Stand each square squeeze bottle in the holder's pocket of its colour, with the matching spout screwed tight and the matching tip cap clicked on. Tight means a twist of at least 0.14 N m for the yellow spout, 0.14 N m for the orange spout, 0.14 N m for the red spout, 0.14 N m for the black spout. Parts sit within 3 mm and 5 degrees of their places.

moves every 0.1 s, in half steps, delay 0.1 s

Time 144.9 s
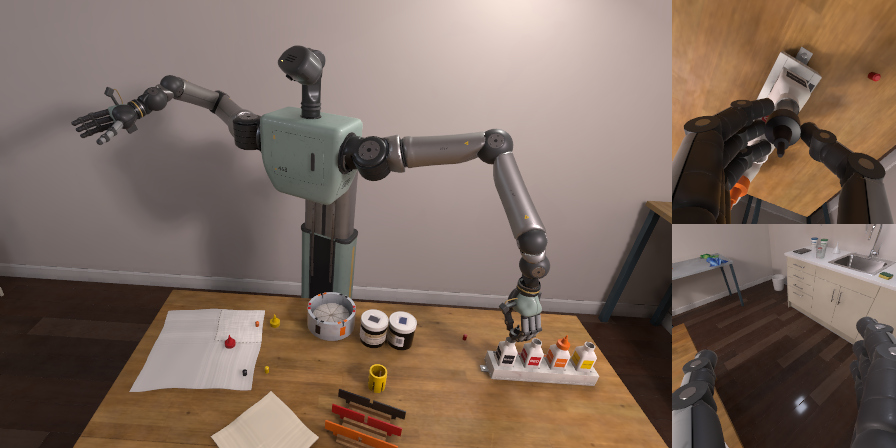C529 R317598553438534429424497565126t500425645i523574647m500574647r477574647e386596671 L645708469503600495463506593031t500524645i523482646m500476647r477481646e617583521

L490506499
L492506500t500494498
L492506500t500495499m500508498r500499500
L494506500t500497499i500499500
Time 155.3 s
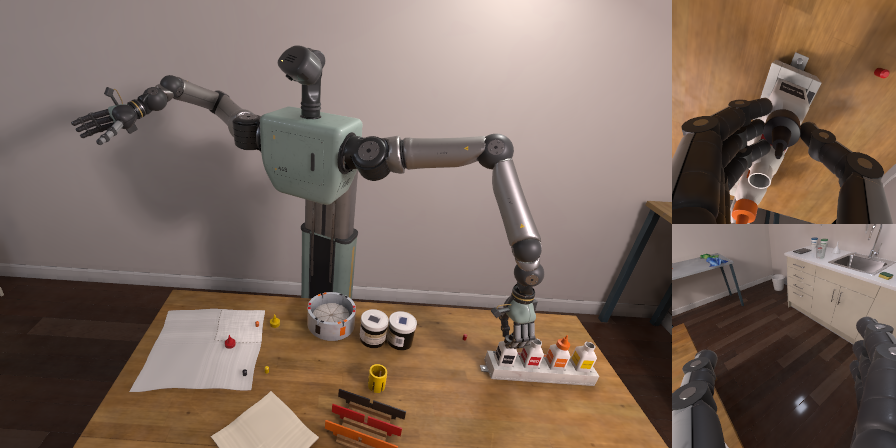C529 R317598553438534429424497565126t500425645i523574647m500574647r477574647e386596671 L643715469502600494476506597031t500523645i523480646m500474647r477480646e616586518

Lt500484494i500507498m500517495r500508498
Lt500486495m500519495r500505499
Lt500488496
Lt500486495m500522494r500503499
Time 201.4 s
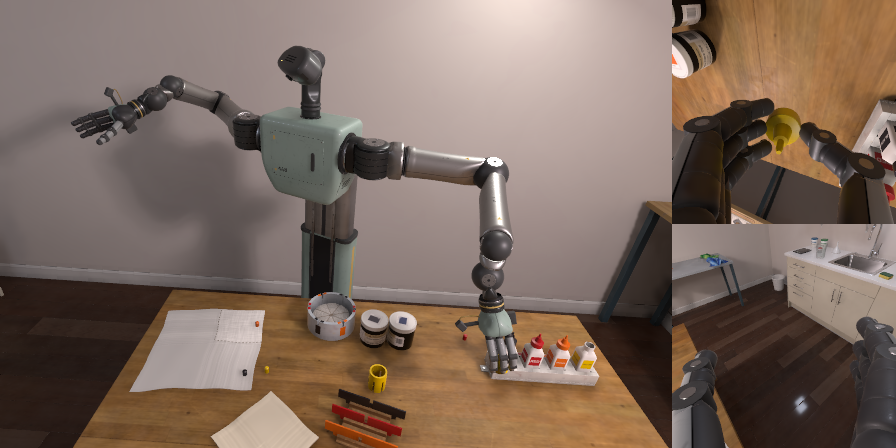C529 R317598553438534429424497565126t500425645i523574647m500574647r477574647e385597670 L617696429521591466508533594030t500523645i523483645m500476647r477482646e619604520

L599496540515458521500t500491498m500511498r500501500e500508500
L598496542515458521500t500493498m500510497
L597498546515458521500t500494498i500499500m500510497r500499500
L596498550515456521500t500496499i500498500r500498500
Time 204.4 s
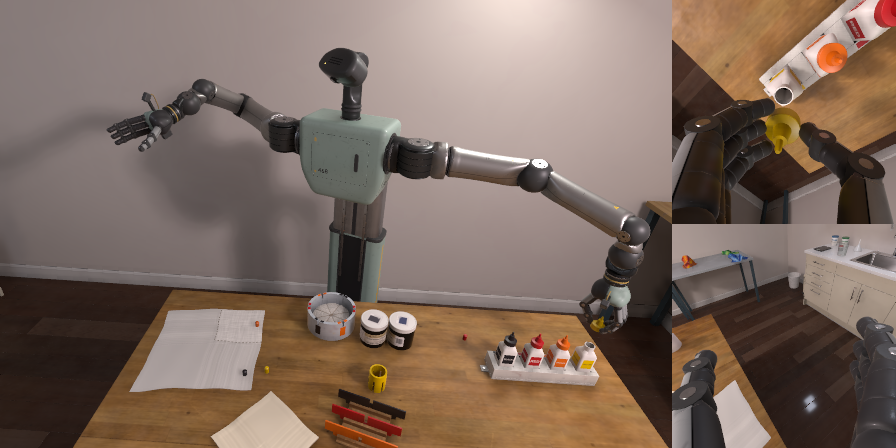C529 R350599543444534425419497559126t500425645i523574647m500574647r477574647e411597665 L703695467504600496432506573030t500523645i523483645m500476647r477482645e653604522

hold
hold
hold
hold
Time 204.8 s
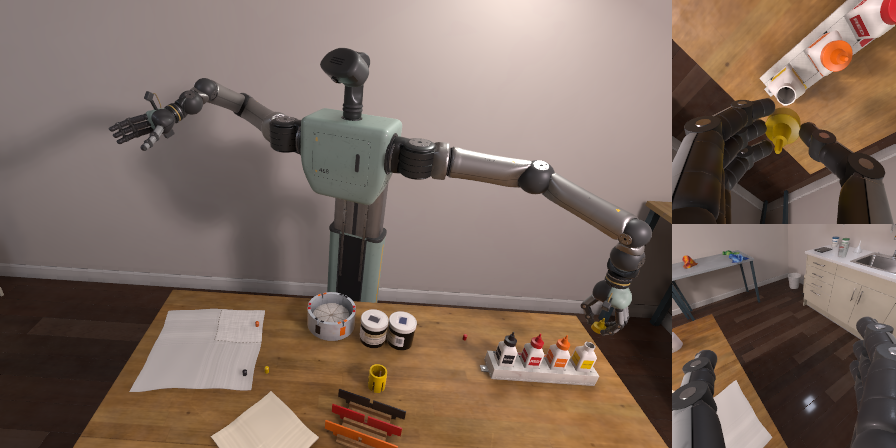C529 R352597543443534425419496559126t500425645i523574647m500574647r477574647e411597665 L704697467503600496432505573030t500523645i523483645m500476647r477482645e652604521

hold
L498512501
L500530500
L501540498
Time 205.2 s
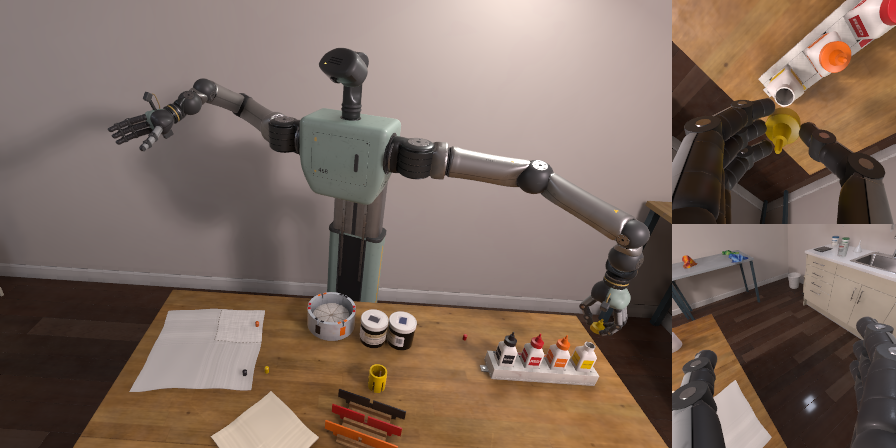C529 R351598543444534425419497559126t500425645i523574647m500574647r477574647e411597665 L704699468503600496432505573030t500523645i523483645m500476647r477482645e652605521

L501542498
L500536500
L499526502
L498512501
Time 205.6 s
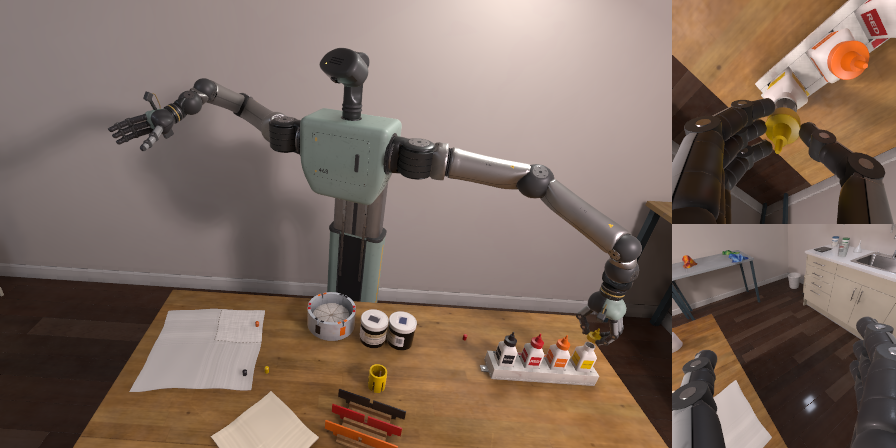C529 R352598543444534425419496559126t500425645i523574647m500574647r477574647e411597665 L704707467503600497432505573030t500523645i523483645m500476647r477482645e651606518

Lt500494498
hold
R499500502
Lt500493498
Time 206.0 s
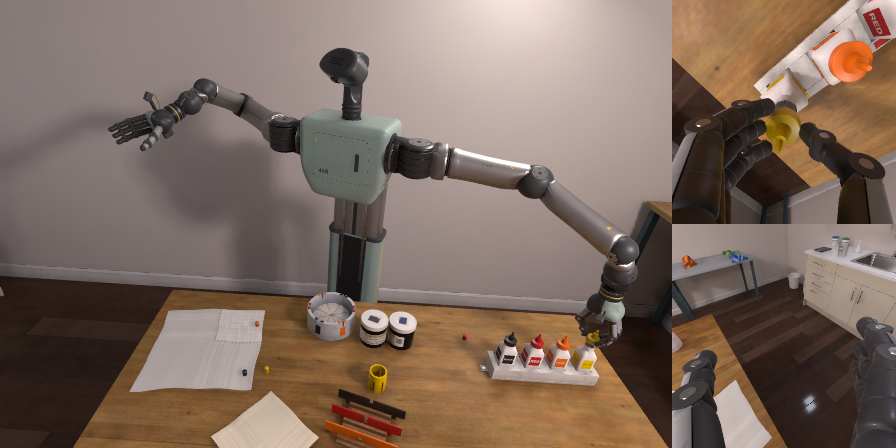C529 R352598543443534425419497559126t500425645i523574647m500574647r477574647e411597665 L704708467503600496432505573030t500523645i523483645m500476647r477482645e651607517

L496502501499500498500
L492504498495500495500
L490504497494500492500
L490502497495500495500
L494502498497500497500
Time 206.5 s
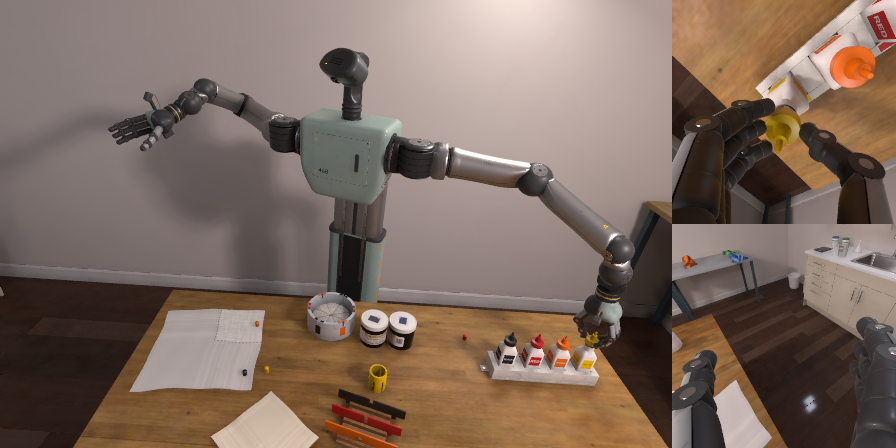C529 R352598542443534425419496559126t500425645i523574647m500574647r477574647e411597665 L703710466507600494432509573030t500523645i523483645m500476647r477482645e653606522

L498506499
L498508499
L498508499
L499508502
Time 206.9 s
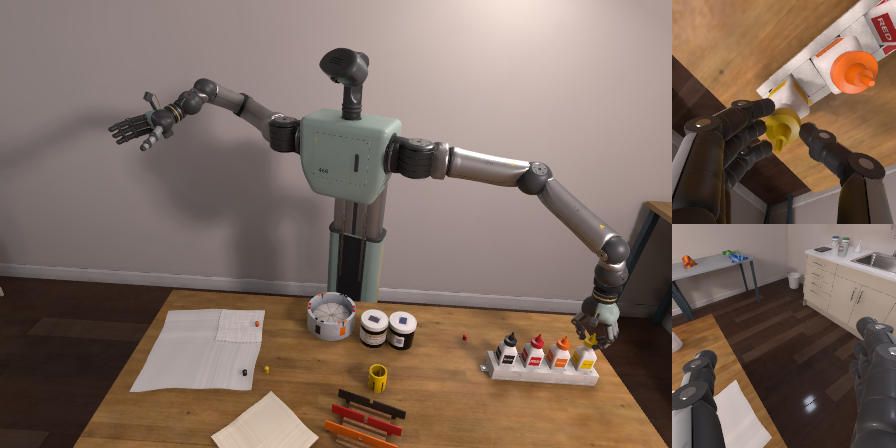C529 R352598543444534425419497559126t500425645i523574647m500574647r477574647e411597665 L702711466508599493432511573030t500523645i523483645m500476647r477482645e653607523

L499508504
L499506502
hold
hold
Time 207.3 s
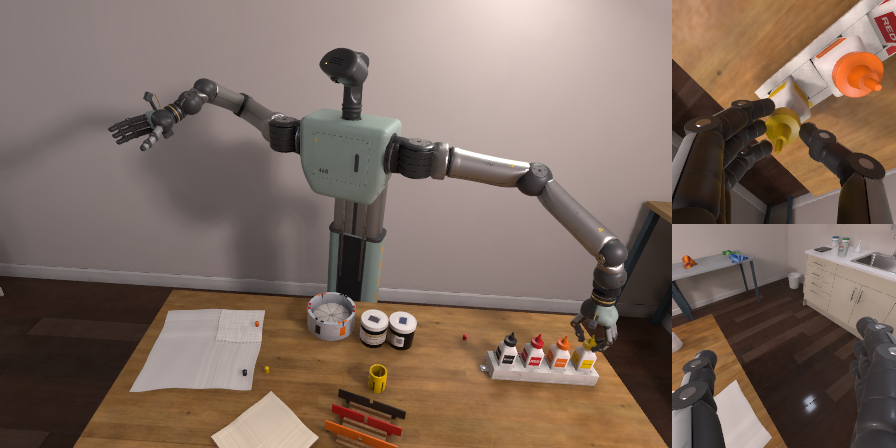C529 R352598543444534425419497559126t500425645i523574647m500574647r477574647e411597665 L702713466508599492432511573030t500523645i523483645m500476647r477482645e653607522

L499498502500546500500
L501500502500590500500
L501500504500606500500
L501500502500606500500
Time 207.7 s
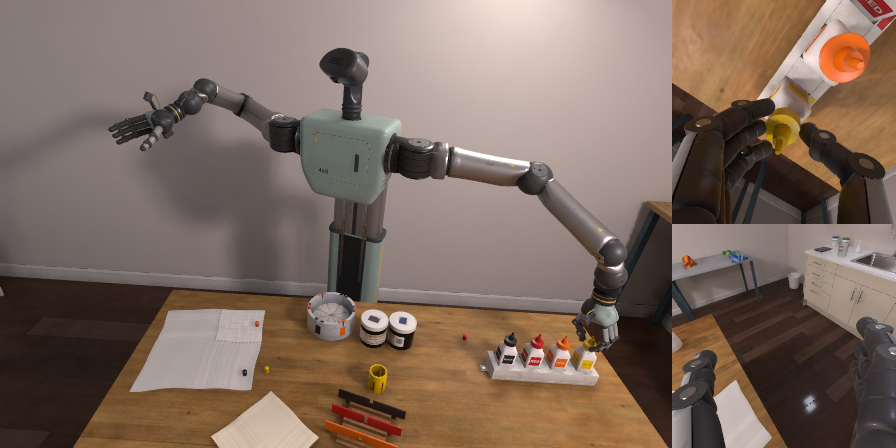C529 R352598543443534425419497559126t500425645i523574647m500574647r477574647e411597665 L702713466505599490460511591030t500523645i523483645m500476647r477482645e653606522

L502500501502608501500
L502500501502608501500
L502500501500606500500
L502500501500606500500
